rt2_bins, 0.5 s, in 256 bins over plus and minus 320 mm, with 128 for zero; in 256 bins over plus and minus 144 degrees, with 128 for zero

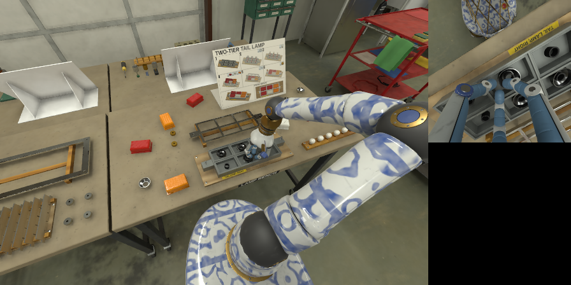R 386 -146 901, -1 14 -99, 81 58 7, 13, tips 0 -15 147, 13 7 147, -12 7 147. Base. Camera 12 131 1547, 59 -16 -79, -26 -97 0

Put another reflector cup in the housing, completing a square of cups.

0 129 159 149 128 128 128 226 128 128 128 129 129 128 127 128 128 128 128 128
